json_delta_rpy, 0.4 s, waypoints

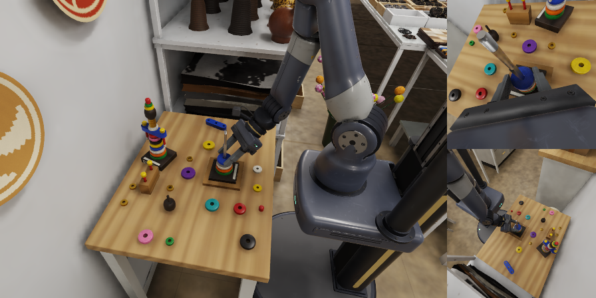R 406 -14 84, 61 36 -71, 50 -87 -1, 48. Base. Camera 310 577 677, 12 -72 -68, -98 -19 2

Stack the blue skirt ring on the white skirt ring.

{"arm": {"position": {"x": -0.2, "y": -0.3, "z": -7.8}, "rotation": {"roll": -0.1, "pitch": -0.5, "yaw": 0.5}, "grip": 0.55}, "base": {"forward": -0.2, "left": 0.0, "turn_left": 0.0}}
